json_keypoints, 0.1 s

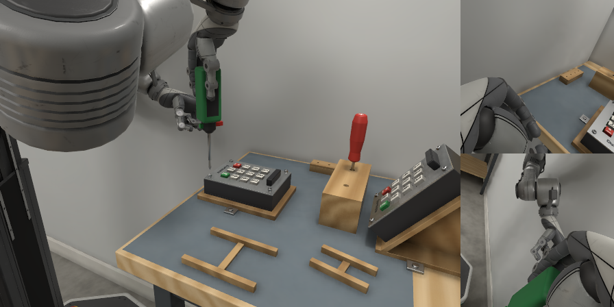R 411 -124 1122, 1 1 -100, -27 96 0, 36, tips 14 23 134, 25 74 135, 6 75 135, -11 75 131. L 398 75 981, 22 -69 -69, -92 -38 9, 3, tips 17 -36 122, 18 -65 124, 7 -47 81, -11 -44 71. Base. Camera 365 -744 1230, 15 92 -36, 99 -15 1
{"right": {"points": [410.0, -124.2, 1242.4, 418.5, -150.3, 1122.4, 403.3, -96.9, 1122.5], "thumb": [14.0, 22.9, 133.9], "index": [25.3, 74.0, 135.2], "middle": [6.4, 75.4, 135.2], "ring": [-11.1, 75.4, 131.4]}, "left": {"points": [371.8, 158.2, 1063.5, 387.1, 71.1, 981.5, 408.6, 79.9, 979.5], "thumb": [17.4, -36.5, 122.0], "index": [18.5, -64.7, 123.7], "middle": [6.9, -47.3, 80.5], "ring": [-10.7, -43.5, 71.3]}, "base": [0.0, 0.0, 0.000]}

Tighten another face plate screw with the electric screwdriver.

{"right": {"points": [410.2, -125.2, 1239.2, 416.0, -144.9, 1119.2, 404.9, -105.8, 1119.1], "thumb": [15.1, 66.5, 117.0], "index": [22.4, 50.8, 127.3], "middle": [6.4, 62.5, 130.8], "ring": [-10.6, 70.1, 130.1]}, "left": {"points": [372.8, 159.3, 1062.8, 388.0, 72.1, 980.9, 409.7, 81.0, 978.9], "thumb": [17.1, -36.0, 121.8], "index": [18.5, -64.6, 123.4], "middle": [6.8, -47.2, 80.6], "ring": [-10.4, -43.5, 71.9]}, "base": [-0.1, 0.1, -0.001]}
